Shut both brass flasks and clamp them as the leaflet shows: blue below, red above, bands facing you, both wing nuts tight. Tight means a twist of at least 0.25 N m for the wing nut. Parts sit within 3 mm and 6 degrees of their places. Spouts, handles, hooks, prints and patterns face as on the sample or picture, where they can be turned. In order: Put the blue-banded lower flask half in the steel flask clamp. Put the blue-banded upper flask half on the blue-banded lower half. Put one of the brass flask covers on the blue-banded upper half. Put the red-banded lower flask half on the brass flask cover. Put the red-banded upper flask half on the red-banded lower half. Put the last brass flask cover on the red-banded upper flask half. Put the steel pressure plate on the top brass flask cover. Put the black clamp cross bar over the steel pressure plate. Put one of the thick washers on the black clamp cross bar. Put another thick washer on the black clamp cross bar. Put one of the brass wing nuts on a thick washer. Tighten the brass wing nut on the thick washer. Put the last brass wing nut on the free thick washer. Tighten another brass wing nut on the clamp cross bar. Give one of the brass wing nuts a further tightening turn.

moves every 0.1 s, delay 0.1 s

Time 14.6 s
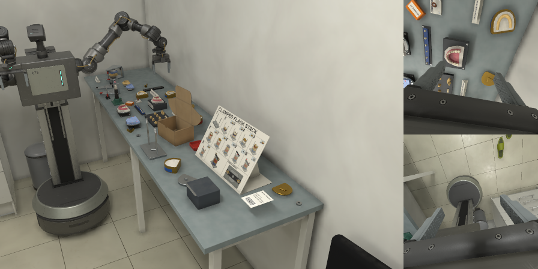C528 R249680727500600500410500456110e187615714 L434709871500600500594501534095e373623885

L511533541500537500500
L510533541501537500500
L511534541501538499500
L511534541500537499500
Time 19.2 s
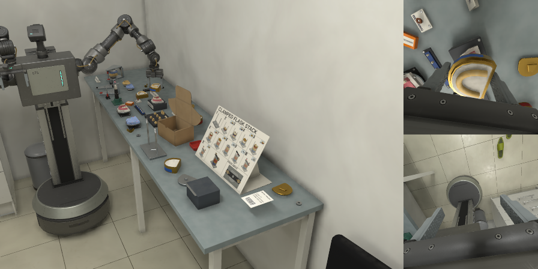C528 R249680727500600500410500456110e187615714 L421730855500600501599500488077e377627886

L477496446499480501500e515501482
L477496446499480500500e516501478
L477496446499480500500e517501474
L477496446499480500500e517500470
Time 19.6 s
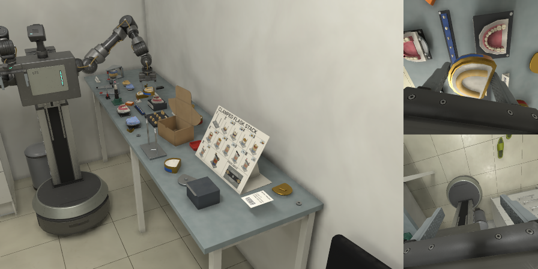C528 R249680727500600500410500456110e187615714 L412728834500600501599500515077e382627879

L479496450499481500500e515498467
L482496459499485501500
L487497469499489501500
L493497484499494500500
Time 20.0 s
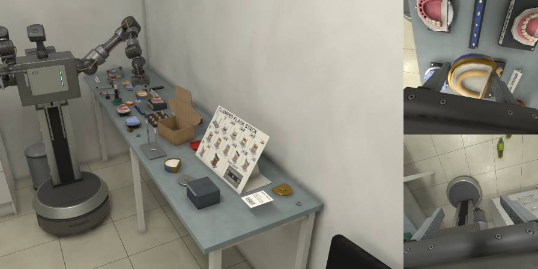C528 R249680727500600500410500456110e187615714 L404727814500600501592500539077e388626866

L497498494
hold
hold
hold
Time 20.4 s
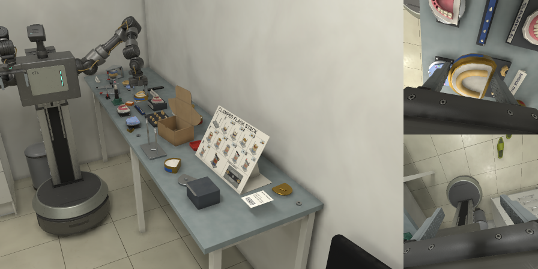C528 R249680727500600500410500456110e187615714 L402727810500600500590500544077e389626863

B502500500
B508500500
B517500500
B527500500
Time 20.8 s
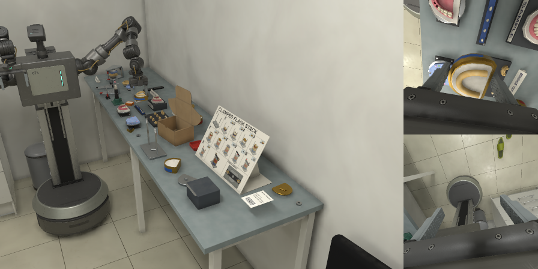C528 R249680726500600500410500456110e188615713 L402727809500600500590500544077e390626861

B536500500
B544500500
B552500500
B558500500
